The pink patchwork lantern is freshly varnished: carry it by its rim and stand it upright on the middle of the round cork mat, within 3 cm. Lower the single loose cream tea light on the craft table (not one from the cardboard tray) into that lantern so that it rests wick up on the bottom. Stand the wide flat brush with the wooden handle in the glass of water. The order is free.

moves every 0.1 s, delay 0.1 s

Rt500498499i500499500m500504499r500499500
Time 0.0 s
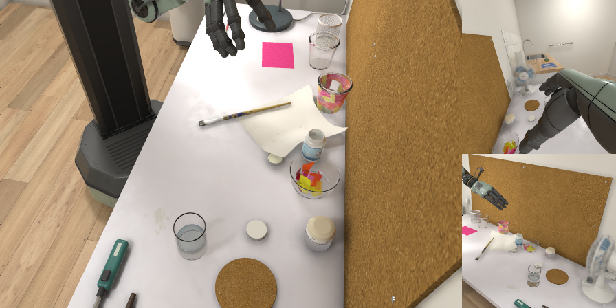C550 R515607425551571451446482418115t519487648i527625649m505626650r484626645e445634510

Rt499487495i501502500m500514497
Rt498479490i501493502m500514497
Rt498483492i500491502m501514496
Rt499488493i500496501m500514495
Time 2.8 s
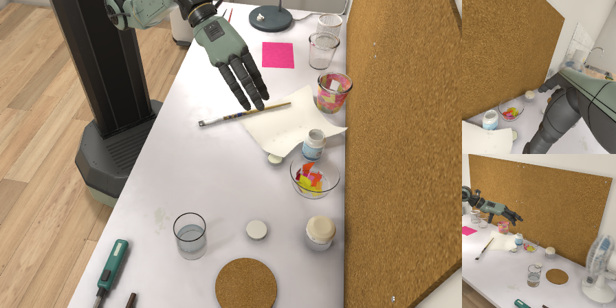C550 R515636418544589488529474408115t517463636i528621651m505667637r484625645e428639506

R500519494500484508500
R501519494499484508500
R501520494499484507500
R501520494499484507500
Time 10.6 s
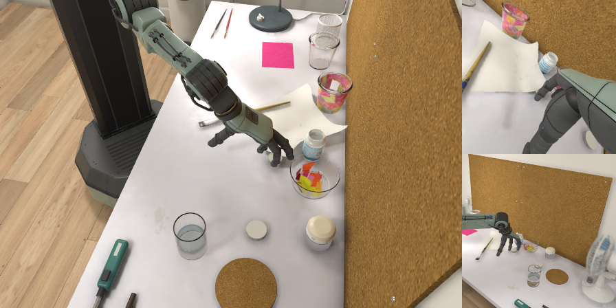C550 R515683412488599505599512495115t517463636i528589652m505667637r484625645e442620476

Ri499492499
Ri500493499
Ri500504499
Ri499504500
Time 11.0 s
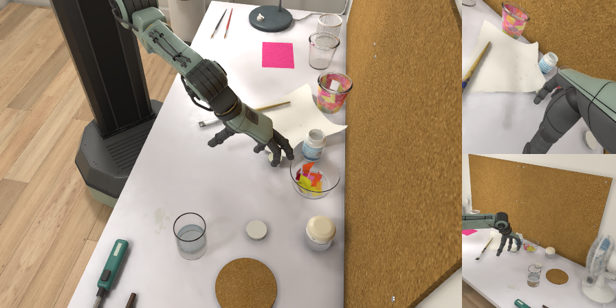C550 R515683412488599505599512495115t517463636i527579651m505667637r484625645e442620476

Ri499504500
Ri500504499
Ri500504499
hold
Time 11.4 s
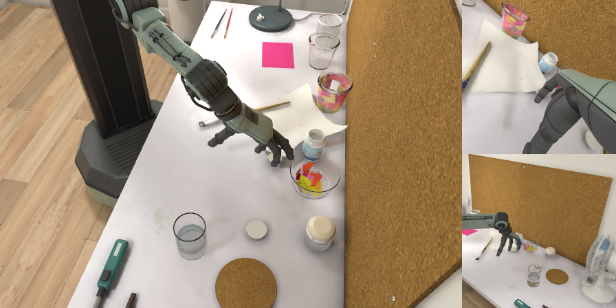C550 R515683412488599505599512495115t517463636i527584651m505667637r484625645e442620476

Ri500506500
Ri500507500
Ri500507500
Ri500507500
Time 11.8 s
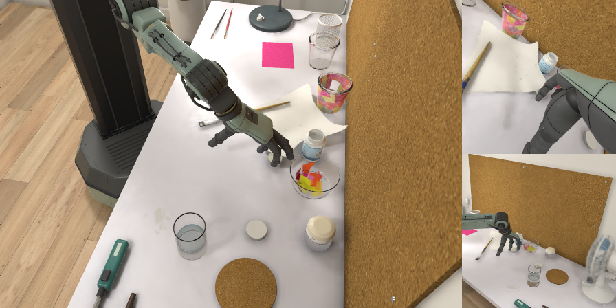C550 R515683412488599505599512495115t517463636i527591650m505667637r484625645e442620476

hold
hold
hold
R500506500
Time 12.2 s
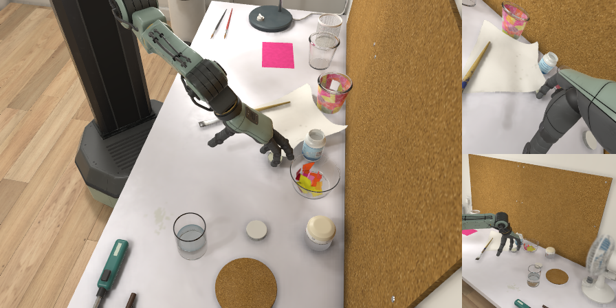C550 R515683412488599505599512495115t517463636i527598650m505667637r484625645e442620476

R500511500
R500512501
R500510503
R500507505
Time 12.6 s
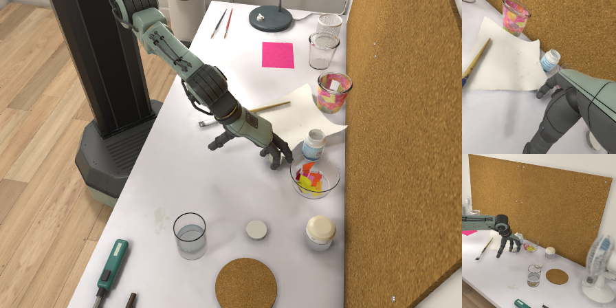C550 R515687412488599505599512495115t517463636i527598650m505667637r484625645e443619476

R500503506
R500501504
hold
hold
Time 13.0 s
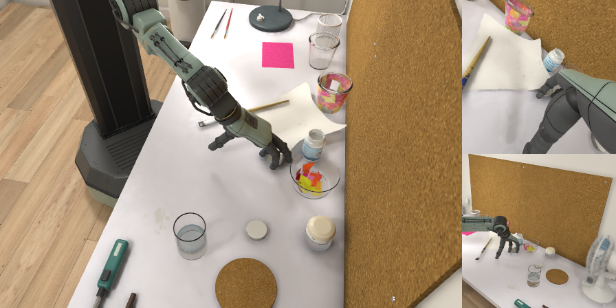C550 R515689414488599505599512495115t517463636i527598650m505667637r484625645e442621478

Ri500505500m500494504
Rm500492505
Ri501505500m500492505
Ri501505500m500492505
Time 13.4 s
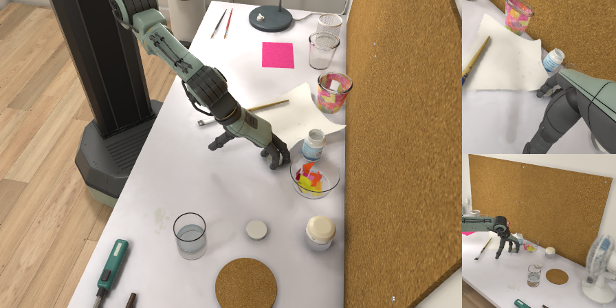C550 R515689414488599505599512495115t517463636i527602650m505661641r484625645e442621478

Ri500502500m500492504
Ri500501500m500492504
Ri499500500m500492504
Rm500492504
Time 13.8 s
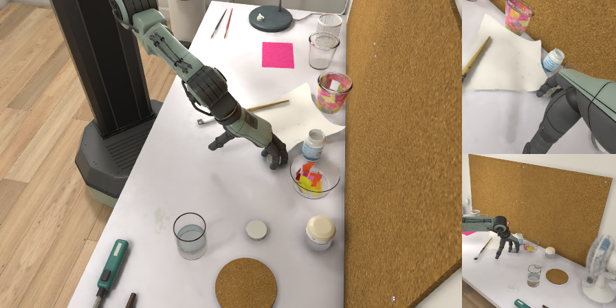C550 R515689414488599505599512495115t517463636i527602650m505655644r484625645e442621478

Rm500492503
Ri499504499m500493503
Ri499505499m501494503
Ri500506499
